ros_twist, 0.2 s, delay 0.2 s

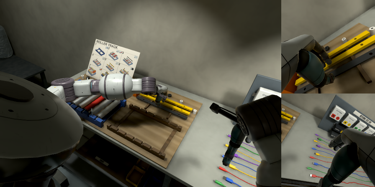R 636 -257 319, 0 0 -100, 100 0 0, 119, tips 21 -14 152, 30 130 154, 6 130 155. L 884 245 72, 17 4 -98, -95 -24 -18, 28, tips 21 -34 153, 30 -82 155, 6 -83 154. Base. Camera 128 -288 795, 59 55 -59, 72 -70 6

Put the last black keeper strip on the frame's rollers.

right_twist: {linear: {x: 0.000, y: 0.000, z: 0.000}, angular: {x: 0.00, y: 0.00, z: 0.00}}
right_gripper: {position: 0.119}
right_thumb: {thumb_x: 0.000, thumb_y: 0.000, thumb_z: 0.000}
right_index: {index_x: 0.000, index_y: 0.000, index_z: 0.000}
right_middle: {middle_x: 0.000, middle_y: 0.000, middle_z: 0.000}
left_twist: {linear: {x: 0.000, y: 0.000, z: 0.000}, angular: {x: 0.00, y: 0.00, z: 0.00}}
left_gripper: {position: 0.029}
left_thumb: {thumb_x: 0.000, thumb_y: 0.000, thumb_z: 0.000}
left_index: {index_x: 0.000, index_y: 0.000, index_z: 0.000}
left_middle: {middle_x: 0.000, middle_y: 0.000, middle_z: 0.000}
cmd_vel: {linear: {x: 0.000, y: 0.000}, angular: {z: 0.00}}
